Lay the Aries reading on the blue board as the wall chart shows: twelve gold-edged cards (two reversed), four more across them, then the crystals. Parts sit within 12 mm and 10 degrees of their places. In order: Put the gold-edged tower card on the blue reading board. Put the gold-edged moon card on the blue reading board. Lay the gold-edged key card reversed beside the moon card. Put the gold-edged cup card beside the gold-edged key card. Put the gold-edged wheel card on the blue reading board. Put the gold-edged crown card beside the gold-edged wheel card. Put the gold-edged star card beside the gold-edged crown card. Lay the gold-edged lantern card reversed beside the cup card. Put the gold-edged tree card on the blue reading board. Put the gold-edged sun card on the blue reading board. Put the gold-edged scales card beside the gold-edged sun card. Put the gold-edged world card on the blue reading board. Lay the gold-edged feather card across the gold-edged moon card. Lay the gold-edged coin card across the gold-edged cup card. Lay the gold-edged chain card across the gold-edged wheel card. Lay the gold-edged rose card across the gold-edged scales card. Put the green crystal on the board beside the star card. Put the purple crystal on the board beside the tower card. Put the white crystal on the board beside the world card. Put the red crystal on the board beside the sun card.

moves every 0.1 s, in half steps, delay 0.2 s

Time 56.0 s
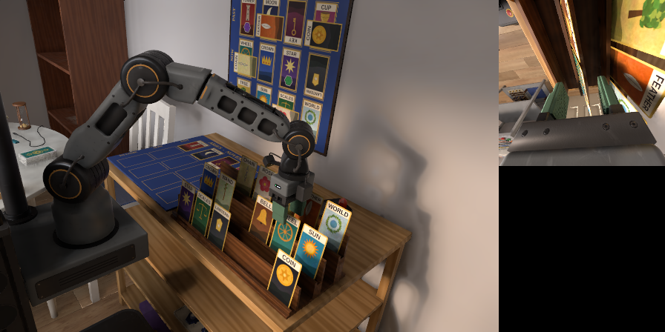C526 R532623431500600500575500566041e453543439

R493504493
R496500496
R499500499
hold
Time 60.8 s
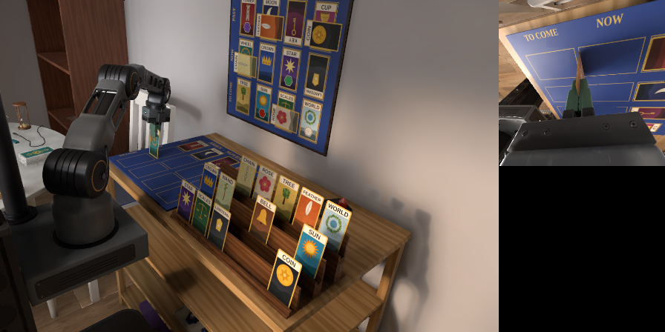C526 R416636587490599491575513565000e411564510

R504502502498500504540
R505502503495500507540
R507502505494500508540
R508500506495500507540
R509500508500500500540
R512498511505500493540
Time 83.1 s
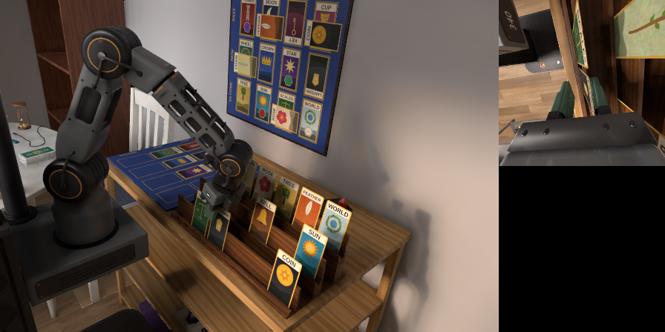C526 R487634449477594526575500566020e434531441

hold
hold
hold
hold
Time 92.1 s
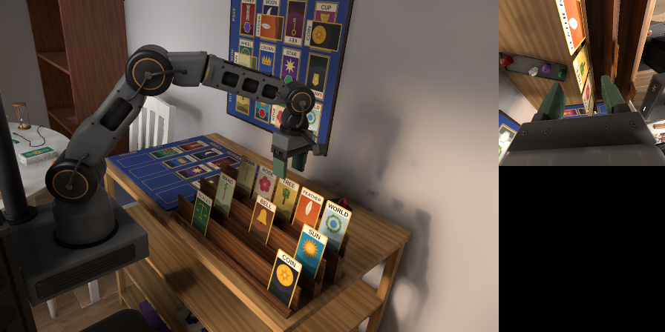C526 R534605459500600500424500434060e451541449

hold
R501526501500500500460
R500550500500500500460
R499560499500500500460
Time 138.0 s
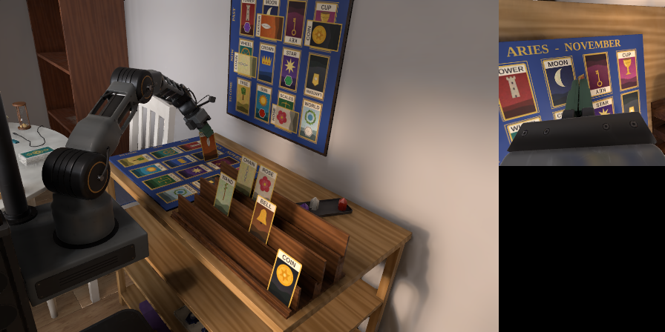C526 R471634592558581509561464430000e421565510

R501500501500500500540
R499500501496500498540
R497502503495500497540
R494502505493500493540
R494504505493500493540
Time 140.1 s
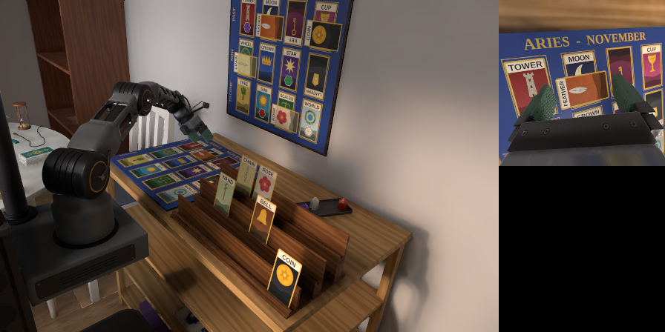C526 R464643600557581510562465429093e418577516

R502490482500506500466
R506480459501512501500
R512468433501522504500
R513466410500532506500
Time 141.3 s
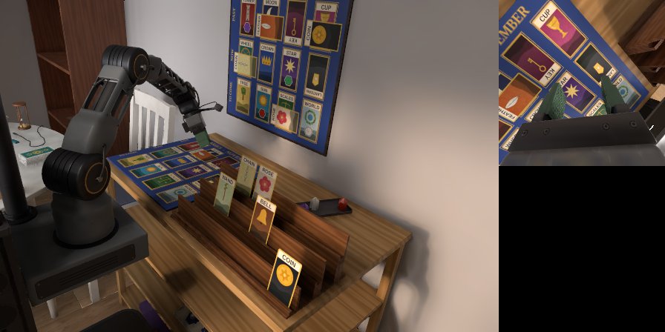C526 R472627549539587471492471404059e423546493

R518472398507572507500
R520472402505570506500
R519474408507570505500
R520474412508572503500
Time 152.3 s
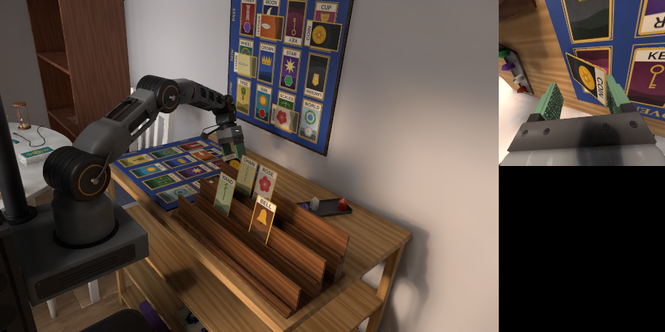C526 R497643556528591468441542568078e441570504

R491520511
R492504509
hold
R497498503
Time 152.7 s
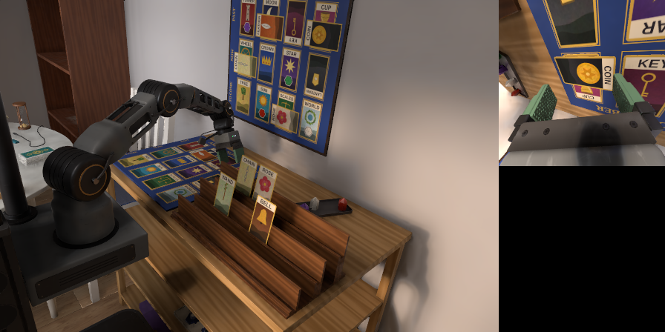C526 R496647558528591468441542568093e440573506

hold
hold
R504482486501506501466
R506464468503512503500
R509446447505522503500
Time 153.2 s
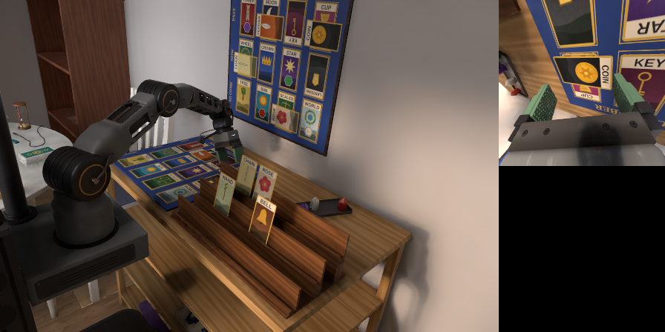C526 R495646559527591468441542569093e440572505

R511438431507532505500
R513428416511548506500
R515424406515560508500
R515424406517566507500
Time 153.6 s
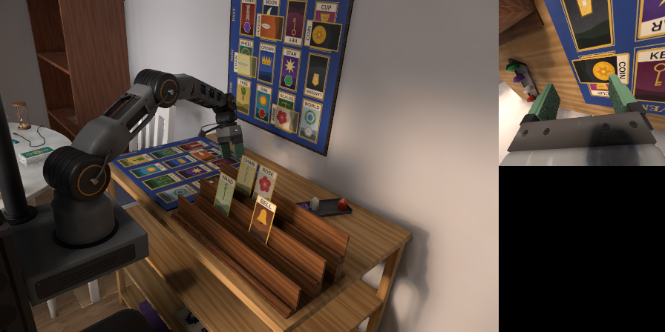C526 R497635547519593468454537580072e441558495

R513428410518568505500
R512430414518568502500
R514434417518568500500
R517438415517568498500
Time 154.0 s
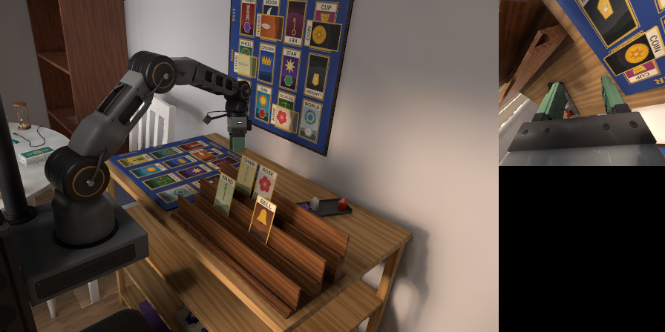C526 R500620528502597476495525597059e441545480

R517446415517568495500
R519458413516564494500
R519468413515560492500
R519480416512552492500
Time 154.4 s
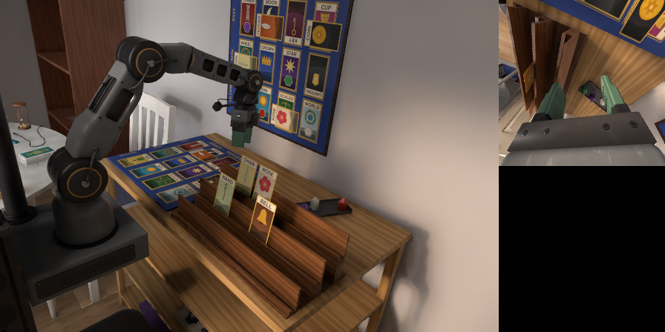C526 R504607510496599490543511590059e437537466

R517488423509542492500
R515500438506530495500
R511508455503520497500
R506508476
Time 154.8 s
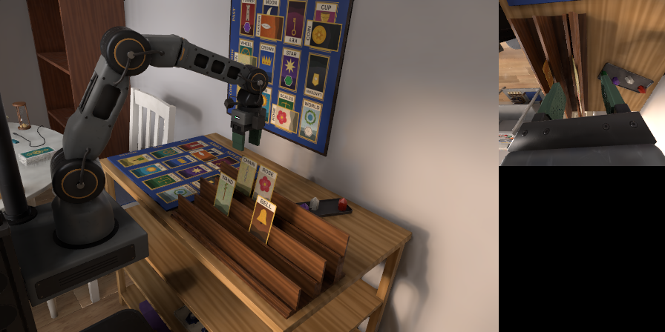C526 R507604493499600499571501570059e433532457

R502504493499502499500
hold
hold
R500526500500500500460
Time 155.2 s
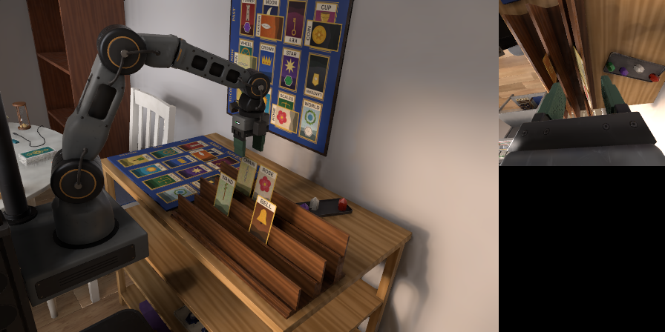C526 R508605489500600500576500565059e433532456

R500550500500500500460
R497560497500500500460
R496550496500500500460
R491532492500500500460
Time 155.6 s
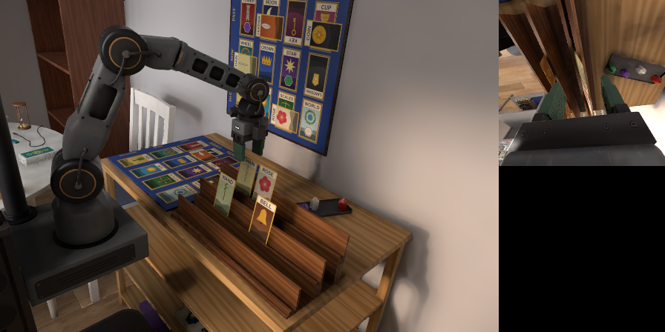C526 R508612489500600500576500566051e435533457

R491518492500500500463
R492506494
R496502496
hold
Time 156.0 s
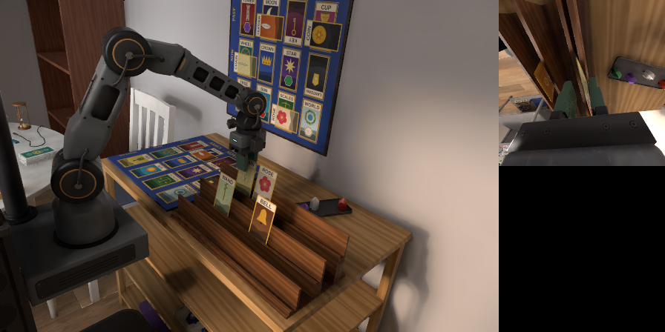C526 R506618488500600500576500565015e435533457

hold
hold
hold
hold
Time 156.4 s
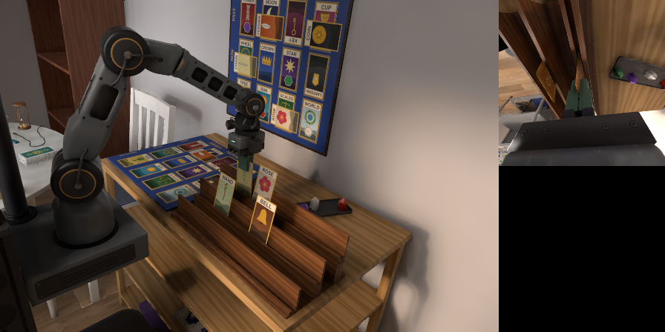C526 R506618487500600500576500565000e435533457

R500478500
R499454501
R497432503
R494424508500498500500
R485428519499494501500
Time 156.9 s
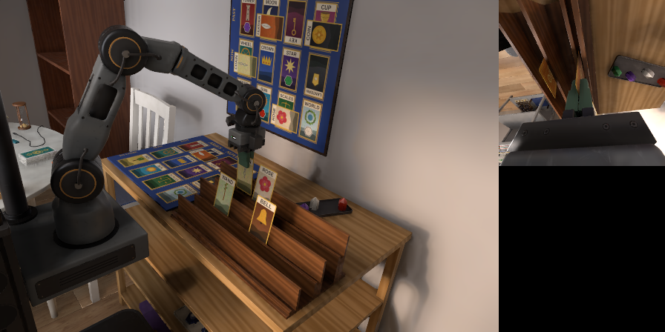C526 R506612487500600500576500566000e432532456

R473444532499490501500
R459466553499484501500
R442484570498476504500
R429496588498466504500
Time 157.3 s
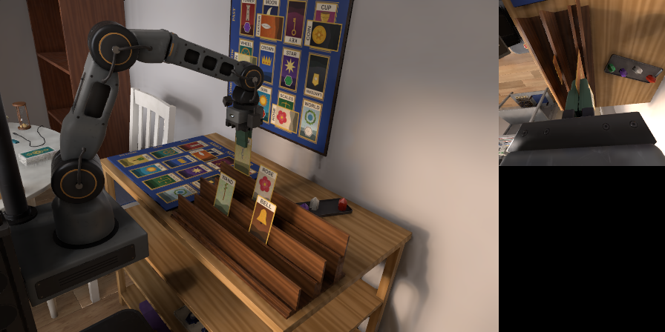C526 R502598492500600499572500569000e427530456

R421504598496458504500
R418508600494452503500
R418514600494448503500
R419524599496446504500
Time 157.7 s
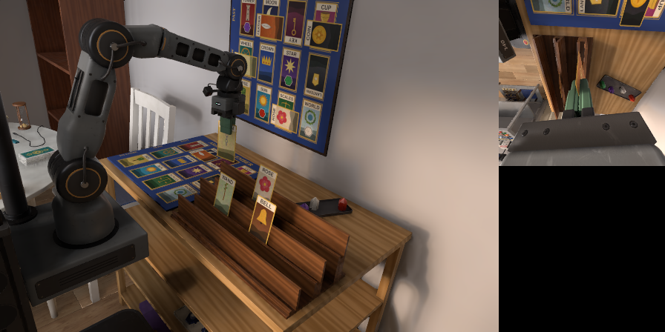C526 R487597511498600496552504585000e423530461

R422534599496444504500
R422542599494444503500
R422546596493444501500
R425548596494444500500
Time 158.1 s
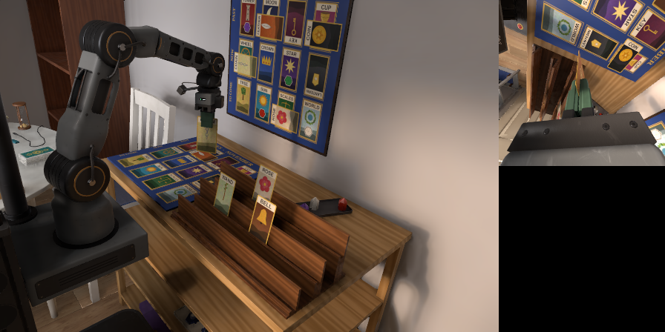C526 R471603531499600491515509598000e422533471

R425548596494446500500
R425548596494448500500
R425548596496448498500
R425548596496452498500
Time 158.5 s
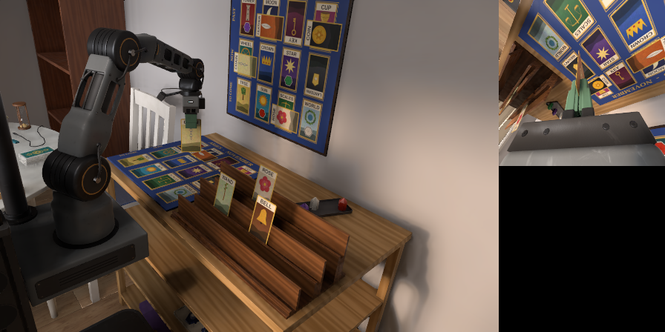C526 R455612551504599486477514596000e420539485

R425546596496458498500
R431548591499464499500
R440548580499470499500
R454550560499480499500
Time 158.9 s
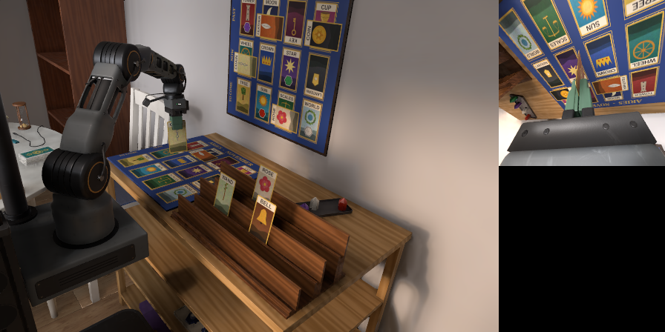C526 R439622571510598485447518583000e415551500

R468552542500488500500
R483544526
R492534515500496500500
R497518505
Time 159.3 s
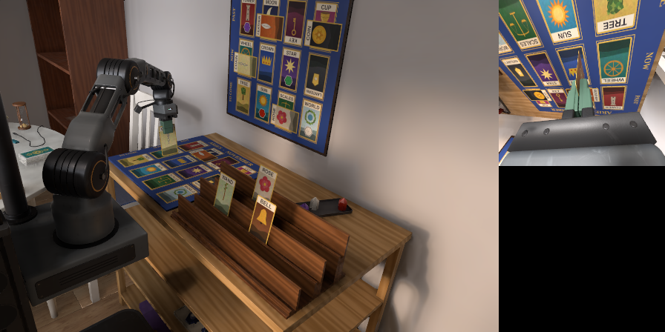C526 R430632583512598485437519575000e412562509

R499508501
hold
hold
R499498501499500499540
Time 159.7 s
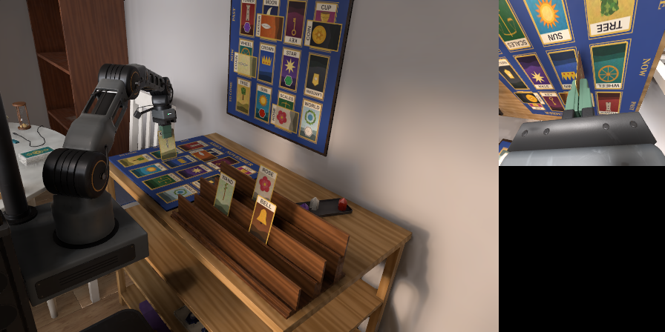C526 R429636584513598485436520574000e412564510

R497498503496500496540
R496500504493500493540
R494502505492500494540
R495500507497500497540
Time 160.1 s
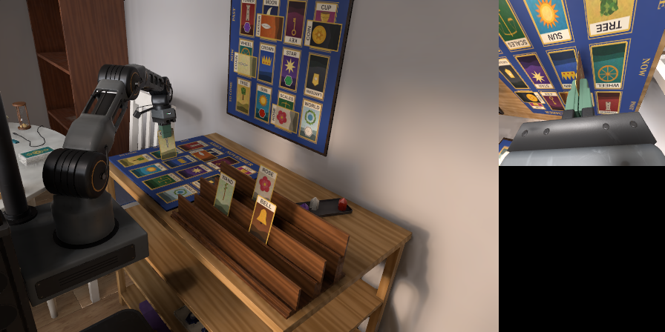C526 R429635584515598483436522574000e411565511

R494500508501500501540
R491500511503500503540
R488504513503500503540
R486506515504500502540
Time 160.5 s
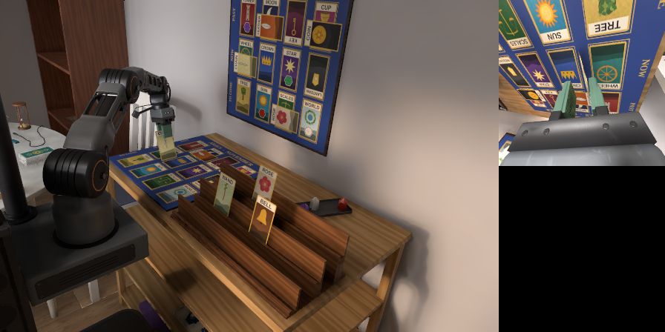C526 R427636586516597482437524573033e411568513

R486510515505500503540
R486514515504500504538
R486518515504500504500
R488522516
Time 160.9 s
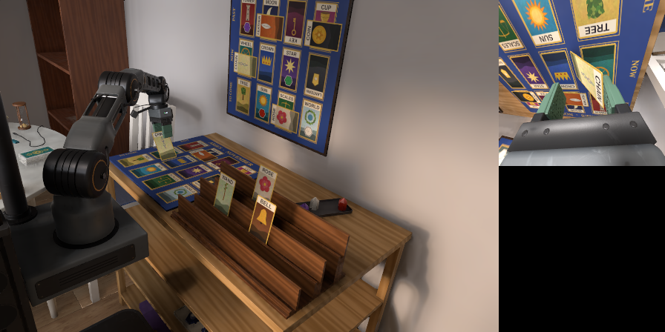C526 R424637589514598485436521574069e410571514

R488524516503500503500
R488514513
R490500509
R494496505
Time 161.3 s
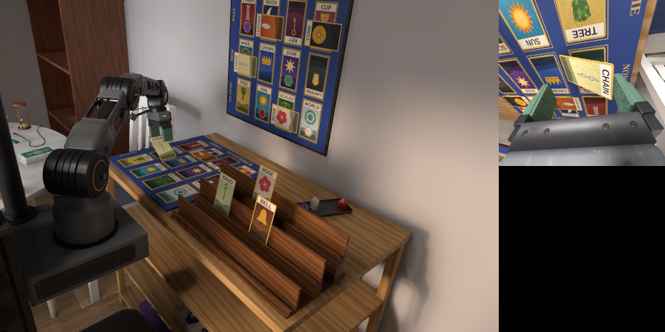C526 R422642592512598486436518574094e409575516

hold
hold
hold
hold
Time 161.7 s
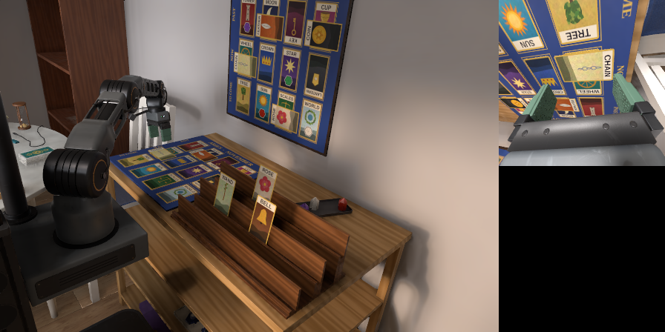C526 R421641593511598486436518574094e409576517

hold
R509490489500502500466
R521482476501506501500
R538472455503510500500
R551470441503514500500
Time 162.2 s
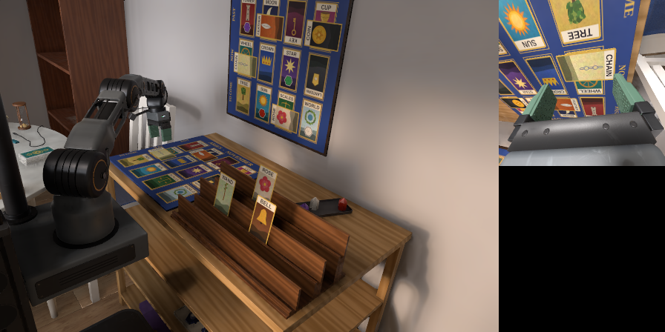C526 R423640591511598487437517576094e410572515

R565468423501520501500
R574468409501528501500
R581468401501532501500
R582468400503536503500
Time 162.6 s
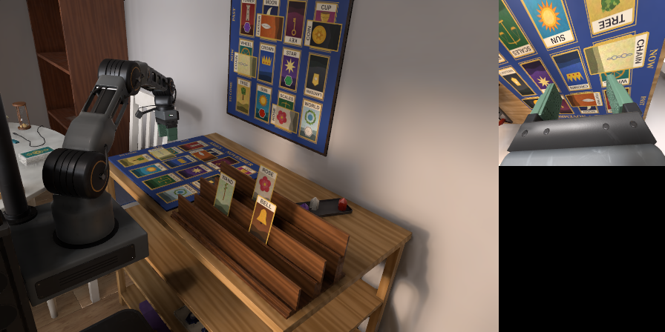C526 R435634576508599487448515584065e416555504

R582470403503538503500
R582468403503542500500
R582468403503544500500
R583468401504544502500
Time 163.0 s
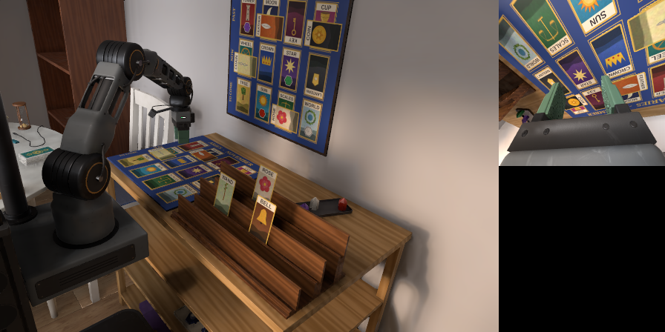C526 R452627556504599488473512595060e422543489

R585470403504544502500
R583470404503546500500
R583470404504546499500
R582468403504546499500
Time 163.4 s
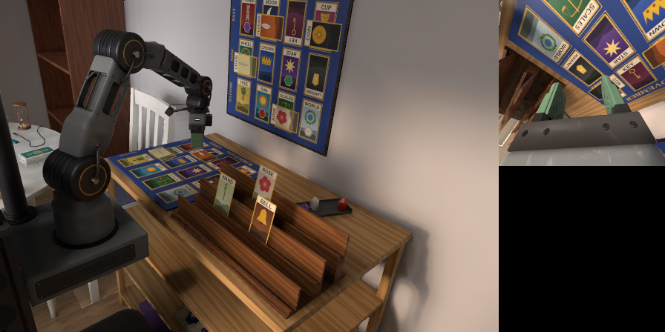C526 R469621535499600491504509600060e426536476

R582468403503546497500
R585468403503544497500
R585468403503542497500
R585468403503542497500
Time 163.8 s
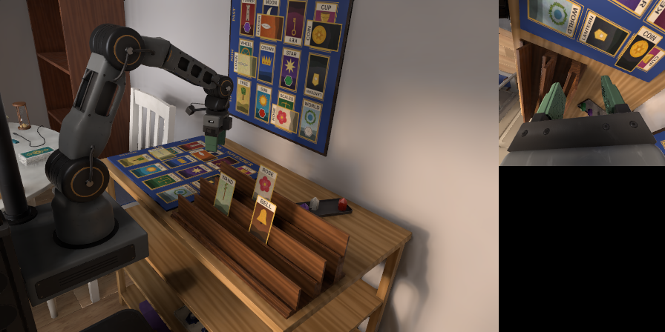C526 R486614515498600495536505593060e428532465

R586470404503540497500
R586470404501536499500
R582470408501532499500
R576474414500528497500
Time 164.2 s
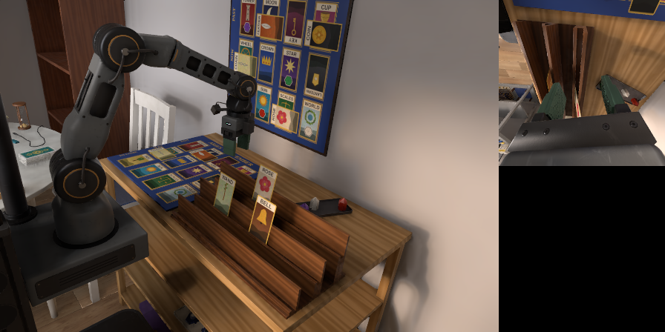C526 R503608495498600499561502579060e432532458

R568482423500522497500
R557490435500516497500
R544500453500510497500
R532508466499508499500
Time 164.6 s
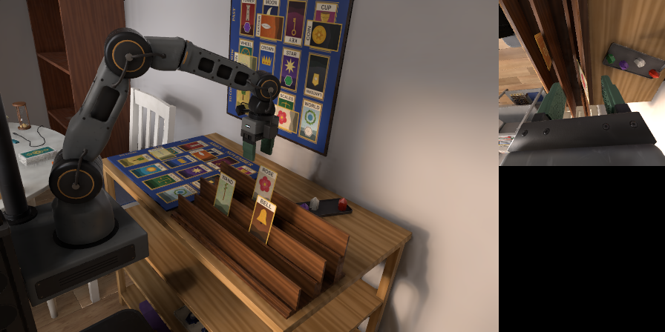C526 R517604479499600500573501568060e438534454

R517508483500504500500
hold
hold
R500500500
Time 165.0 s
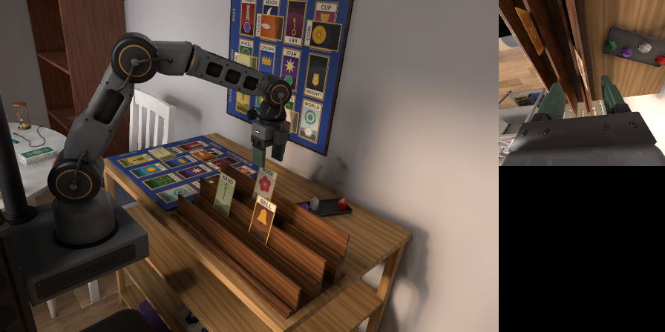C526 R521605474500600500576500565060e441535453

hold
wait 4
R499526499500500500460
R499552499500500500460
R497560497500500500460
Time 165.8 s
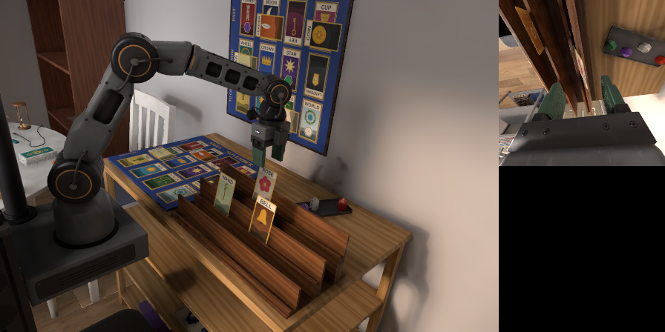C526 R521605474500600500576500566060e441536453

R496550496
R492530494500500500460
R491516492500500500460
R492506494500500500465
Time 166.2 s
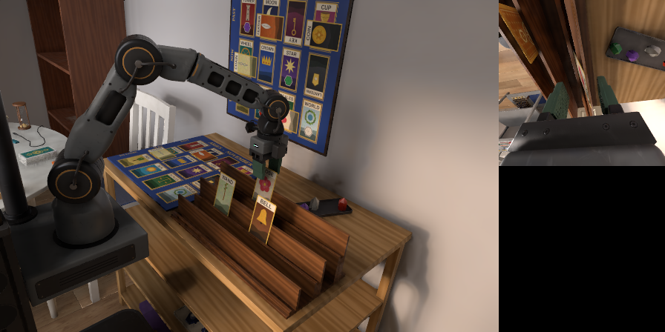C526 R521616473500600500576500566039e443537454

R496502496
R499500499
hold
hold
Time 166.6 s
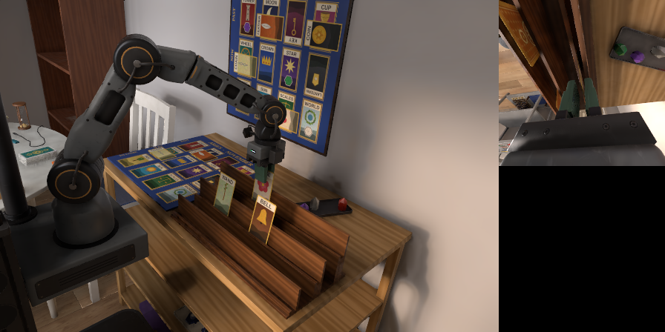C526 R519618472500600500576500566003e443536453

hold
R500478500
R497452500
R494428503
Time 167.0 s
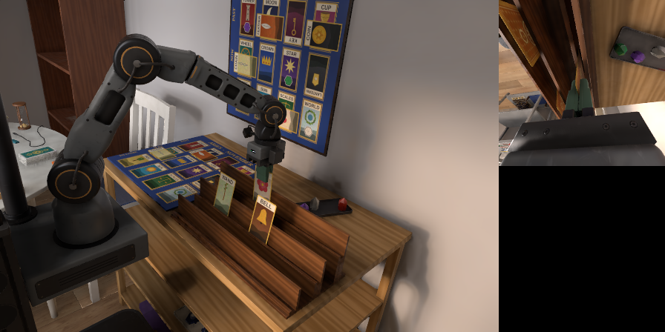C526 R519618472500600500576500566000e442536453

R488416508500496500500
R472420520499490501500
R452434530497482503500
R424454547494470505500
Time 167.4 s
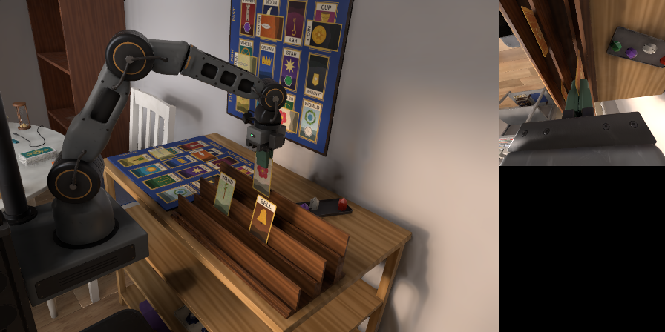C526 R518602473500600500574500567000e436533452

R403468560493458507500
R390484566488446508500
R387498569487436509500
R387516569485432508500
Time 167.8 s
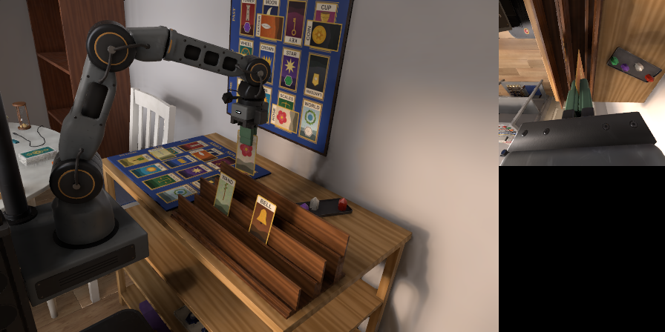C526 R501593483497600495556506583000e424529453

R390532566484430506500
R394550565484430503500
R397560565484430501500
R400568562486434499500
